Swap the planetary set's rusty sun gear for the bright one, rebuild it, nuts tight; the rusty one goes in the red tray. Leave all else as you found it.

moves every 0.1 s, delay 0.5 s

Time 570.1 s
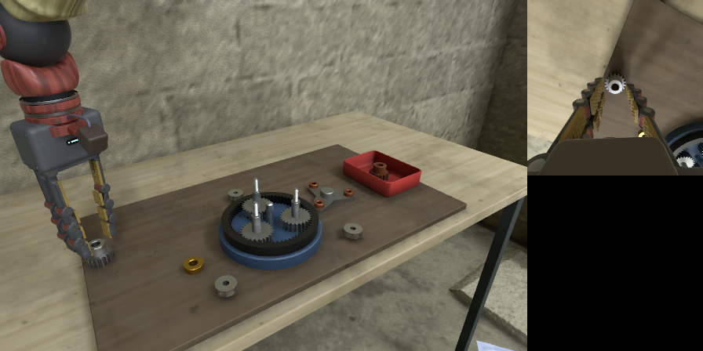C528 R437580353500600500555500584037e517449319

R501498500
R501499500
hold
hold
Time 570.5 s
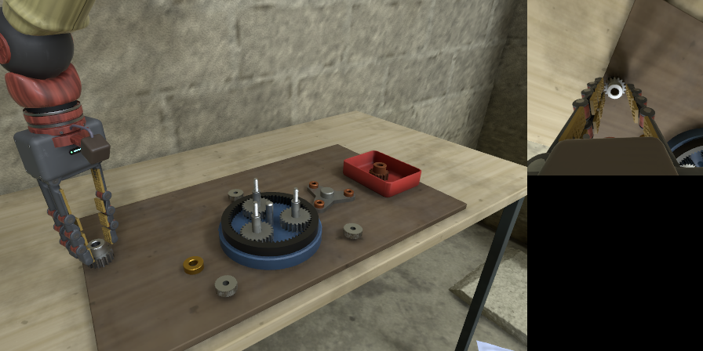C528 R437581353500600500555500584037e517451319

hold
hold
hold
hold
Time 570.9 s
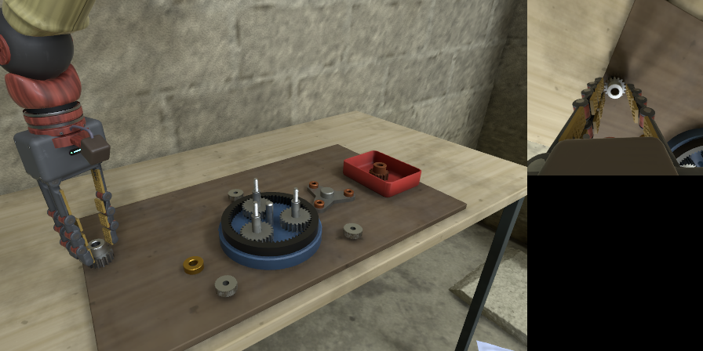C528 R437582353500600500555500584033e517451319

hold
R505492501
R510486502
R520479504500499500500
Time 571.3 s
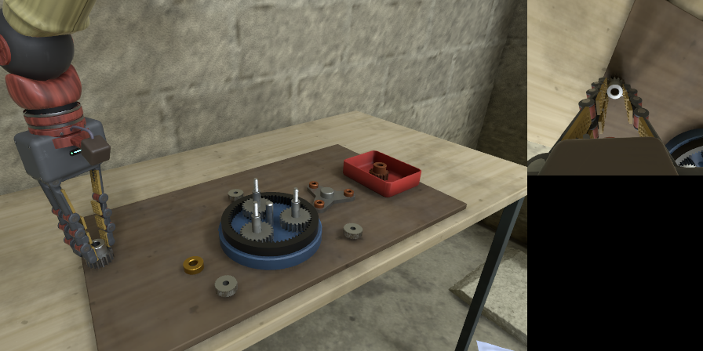C528 R437582353500600500555500584024e517451319

R531476506500498500500
R541474508
R547474509500499500500
R550475510500499499500
R551477510500498499500
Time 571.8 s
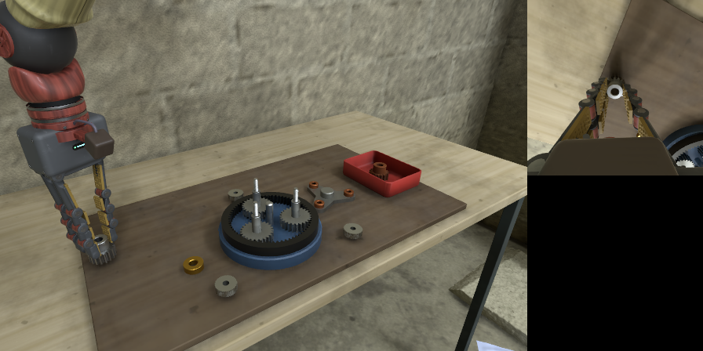C528 R441578353500600500554500584024e519446319

R550478510
R551479510500499499500
R552481510500499499500
R553483510500498499500
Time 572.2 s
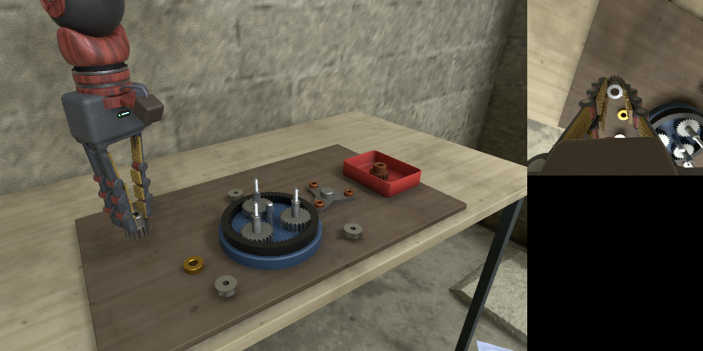C528 R461567357499600500552500585024e531431320

R553487510
R551491510500499499500
R545501508500499499500
R535508507500498499500
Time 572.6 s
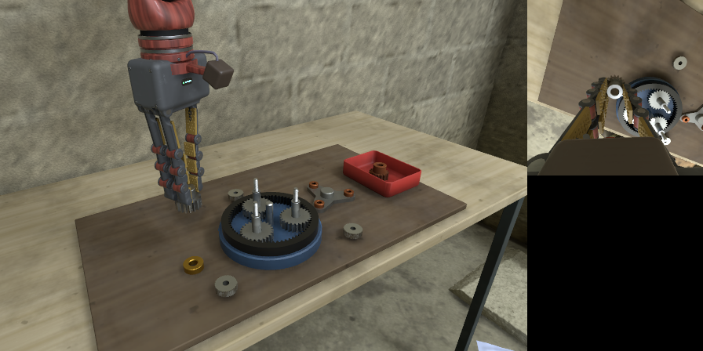C528 R481560361499600500551500586024e544419320

R521514504
R509515502
R502509500
R501502499
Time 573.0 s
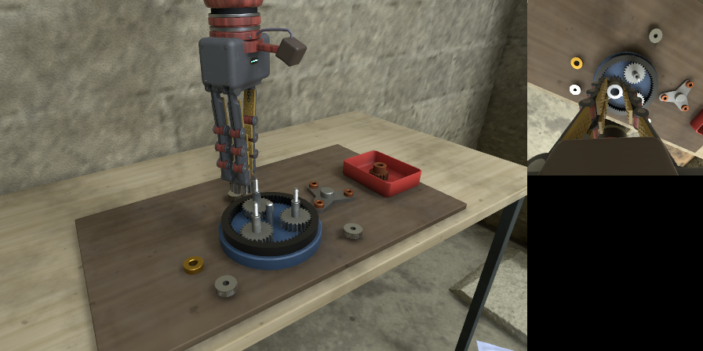C528 R498558364499600500549500587024e556412320

hold
hold
hold
hold
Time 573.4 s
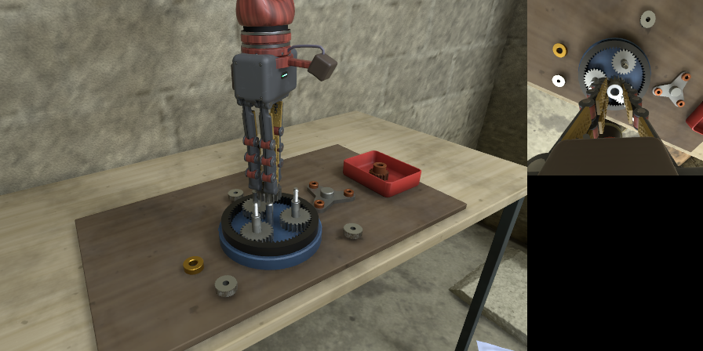C528 R503564366500600500548500588024e556414323

R500498500
R500498499
R500498499
hold
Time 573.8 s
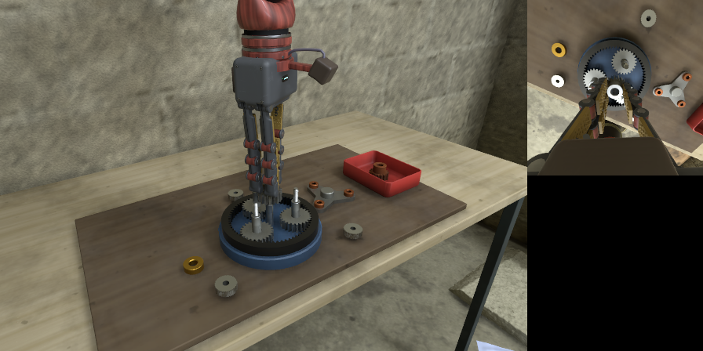C528 R504564365500600500548500588024e556414323

hold
R501499500
R501501500
R501503499500499500500
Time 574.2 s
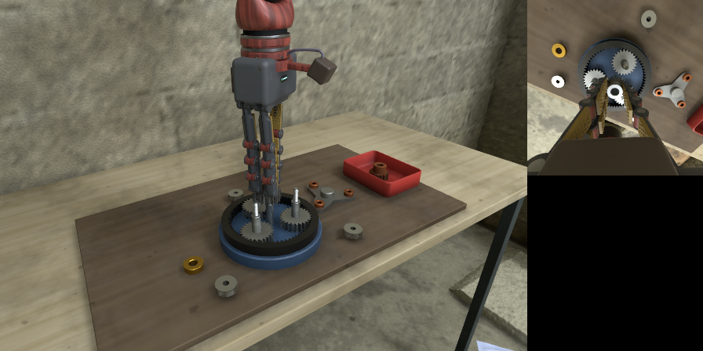C528 R503564365500600500548500588024e556414323

R501504499
R500504499
R500504500
R500504500
R501506500
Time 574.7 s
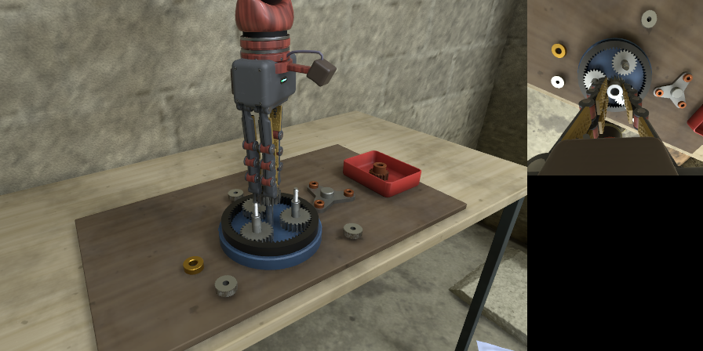C528 R503565365500600500548500588024e555414323

R501505500
R501504500
R500504500
R500503500
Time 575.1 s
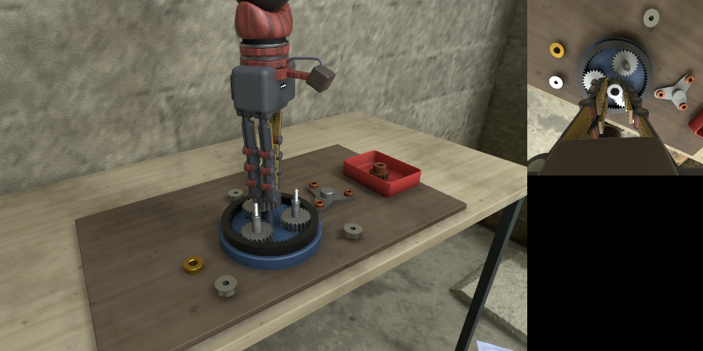C528 R503567365500600500547500588024e554416324

R500503500
R500504500
R500504500
R500504500
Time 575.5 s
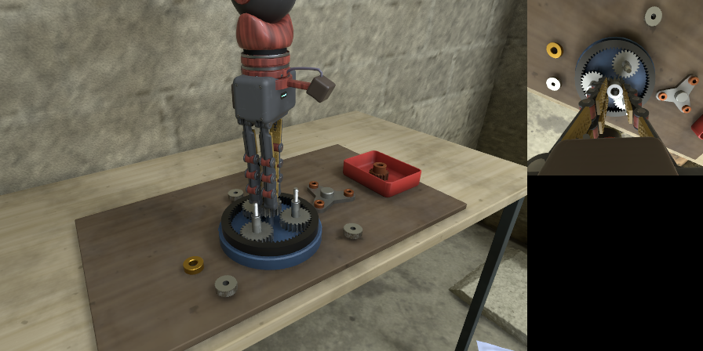C528 R503570365500600500547500588024e553417325

R500503500
R500504500
R500504500
R500504500
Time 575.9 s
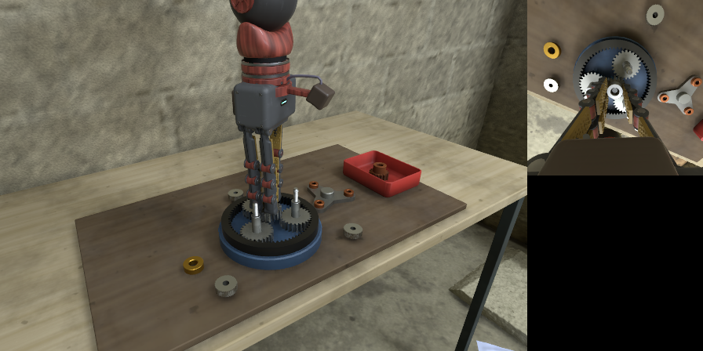C528 R503572365501600500547500588024e552419326

R500504500
R500504500
R500502500
R501498500
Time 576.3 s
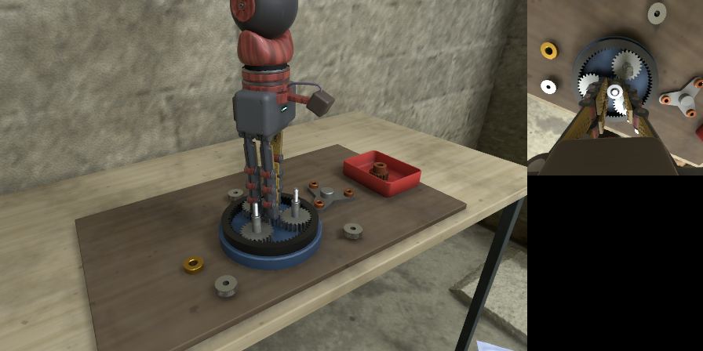C528 R503575365500600500547500588024e551420326

hold
hold
hold
hold
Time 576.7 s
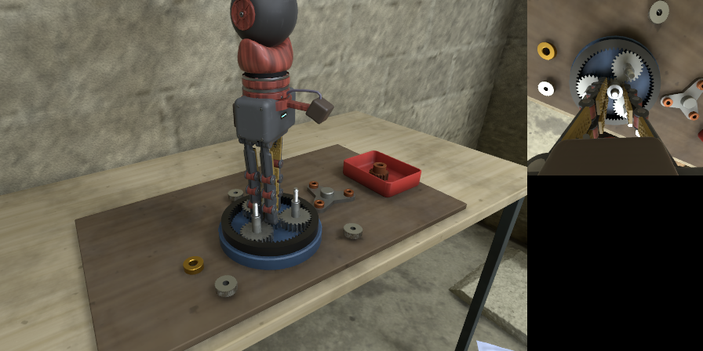C528 R503576365500600500547500588024e550421327

hold
R500498500500500500511
hold
hold
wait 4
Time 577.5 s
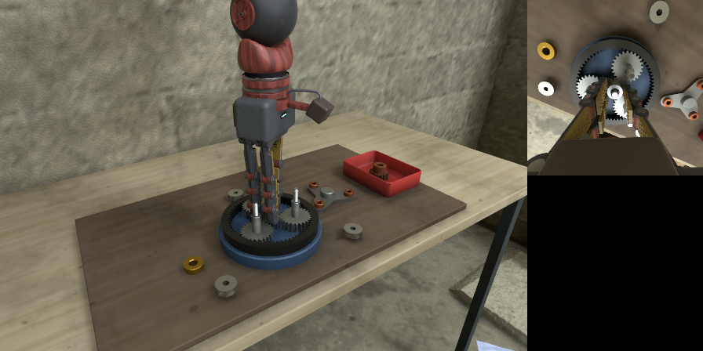C528 R503576365501600500547500588024e550421327

hold
hold
hold
R502498499
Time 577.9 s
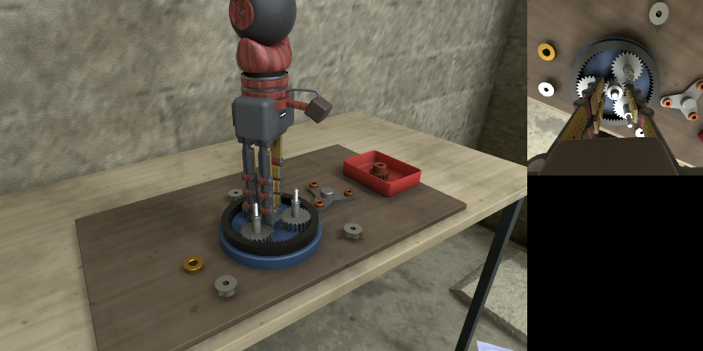C528 R503576365500600500547500588036e550421327

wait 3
R501491500
R501482500
R501468500
R501461498
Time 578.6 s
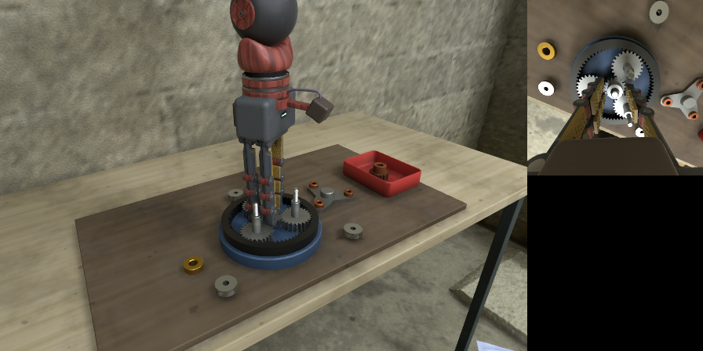C528 R503576365500600500547500588036e551421327

R497459498
R494466494500500500503
R482478488
R472491481
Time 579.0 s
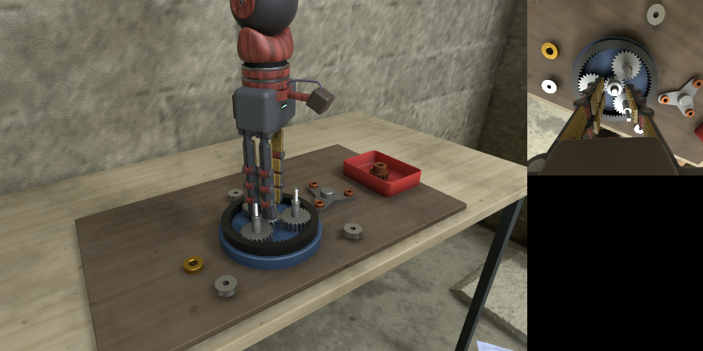C528 R503570365500600500547500588036e553417325

R463507476
R459517473
R460527473
R464532476
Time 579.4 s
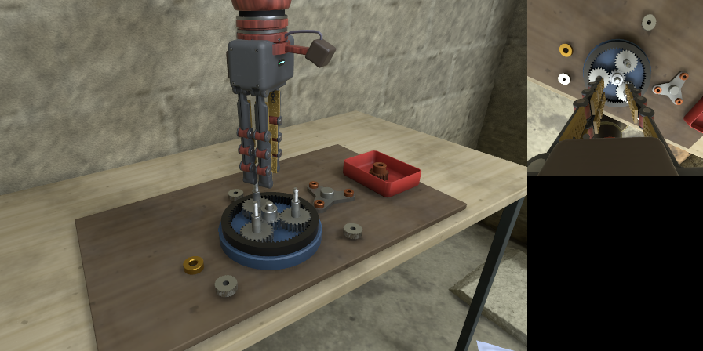C528 R500557363500600501547500588036e557410319

R473536481
R480536486
R489531492499501501500
R495522497
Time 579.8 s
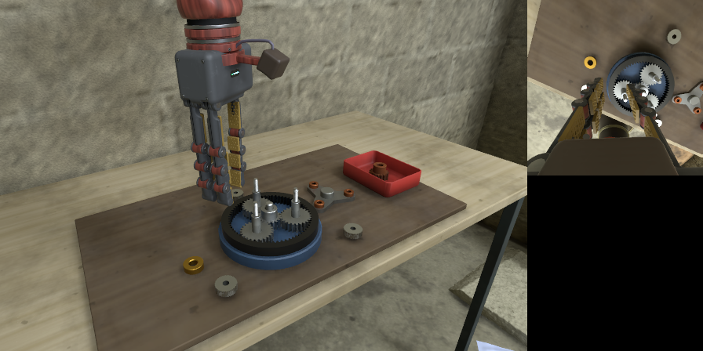C528 R484563353501600501547499588039e546417316

R500511500
hold
hold
hold
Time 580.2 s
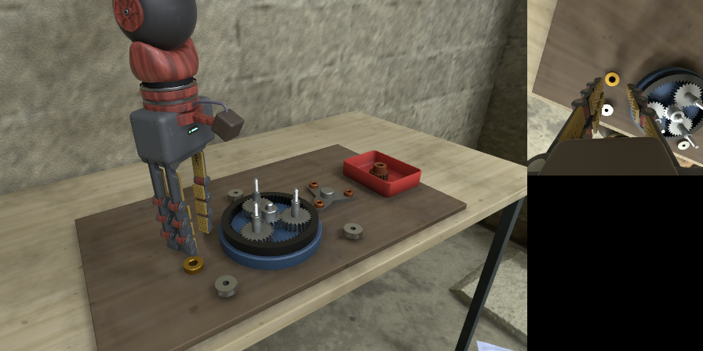C528 R475577346501600500548499588039e535427316

hold
hold
hold
R501498501
